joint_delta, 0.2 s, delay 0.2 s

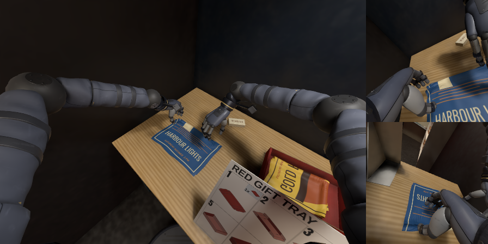R joints 84 29 -109 62 136 -76 -94, 529 -150 891, -14 -4 -99, -45 89 3, 50, tips 15 14 124, 21 80 125, 4 79 125, -13 80 121, -28 82 109. L joints 93 20 -125 76 80 -21 43, 638 30 891, -4 -13 -99, -86 51 -3, 51, tips 15 -14 124, 21 -80 125, 4 -80 125, -12 -80 121, -28 -81 109. Torso joints 733. Base. Head 0 49. Camera 128 0 1442, 66 0 -75, 0 -100 0

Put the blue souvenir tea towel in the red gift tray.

R498532510538502605623501t500500500i500500500m500500500l500500500 L479568554660182351872501t500500500i500500499m500500500l500500500 T498 B500500500 E500501
